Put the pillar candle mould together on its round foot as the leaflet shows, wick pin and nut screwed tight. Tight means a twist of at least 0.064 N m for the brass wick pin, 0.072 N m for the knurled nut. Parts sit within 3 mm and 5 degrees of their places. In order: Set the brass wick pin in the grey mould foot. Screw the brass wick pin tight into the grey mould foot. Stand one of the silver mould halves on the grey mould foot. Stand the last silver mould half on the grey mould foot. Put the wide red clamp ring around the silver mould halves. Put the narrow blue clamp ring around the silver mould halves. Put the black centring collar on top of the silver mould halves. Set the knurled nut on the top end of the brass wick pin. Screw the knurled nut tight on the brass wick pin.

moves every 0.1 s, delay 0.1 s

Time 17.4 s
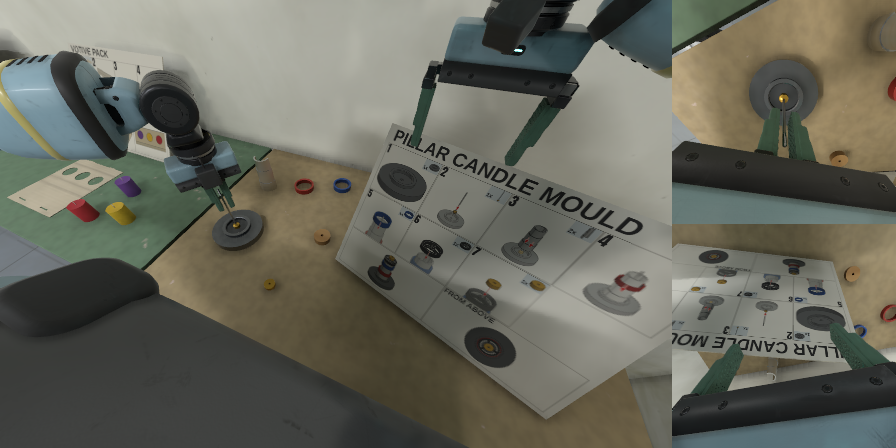C551 R539548317500600500407500536110e587525265 L436596335501600500578500563012e372533291

L500500500500441500500e500500500
L500500500500441500500
L500500500500442499500
L500500500500442499500e500501500
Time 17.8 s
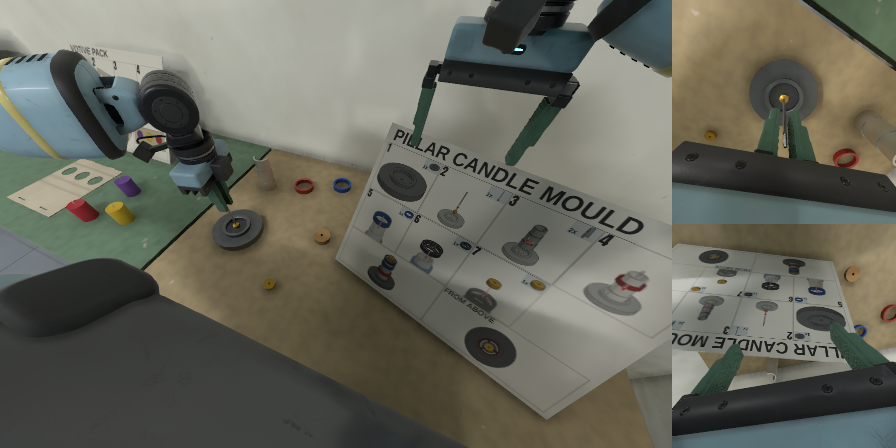C551 R539548317500600500407500536110e587525265 L436596334500600500500500600012e372533291

L500500500499441499500
L500500500499441500500
L500500500500441500500
L500500500500442500500e498501499
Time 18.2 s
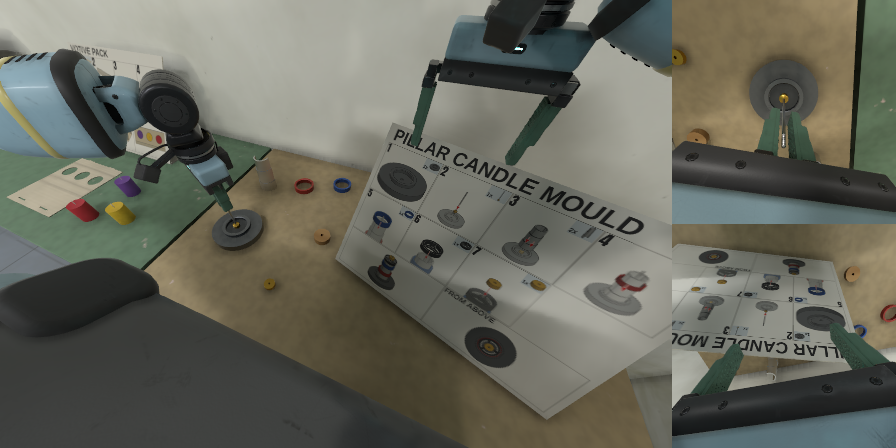C551 R539548317500600500407500536110e587525265 L436596334500600500423500564012e373532291

L500500500500442499500
L500500500500441499500
L500500500500441500500
L501500500500441500500
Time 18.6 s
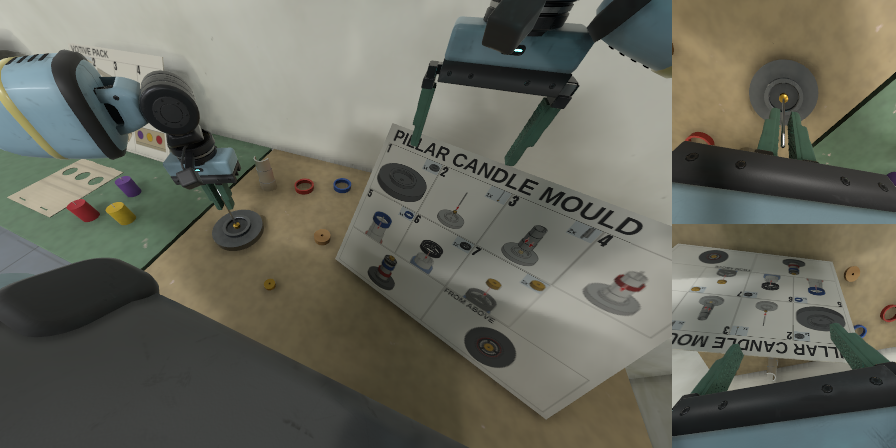C551 R539548317500600500407500536110e587525265 L436596335500600500402500482012e373532291

L500500500500441499500e500502500
L500500500500442499500
L500500500500442499500
L500500500500443500500
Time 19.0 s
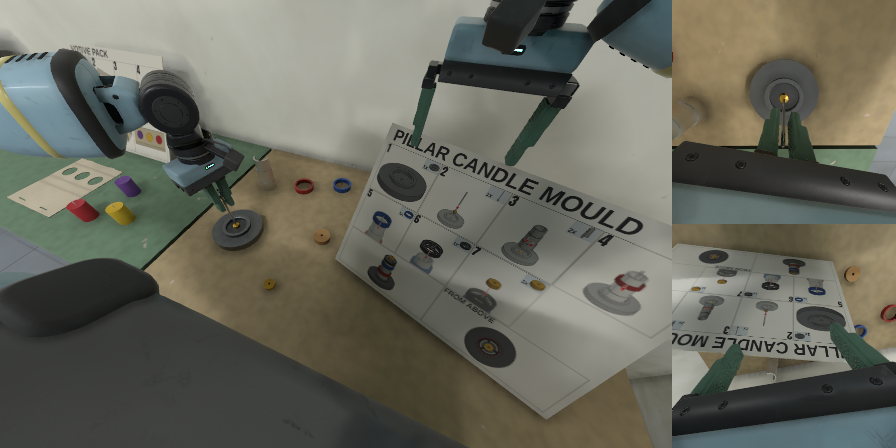C551 R539548317500600500407500536110e587525265 L436596334500600500451500413012e373532291

L500500500500450500500
L500500500500461500488e499503500
L500500500500478500500
hold
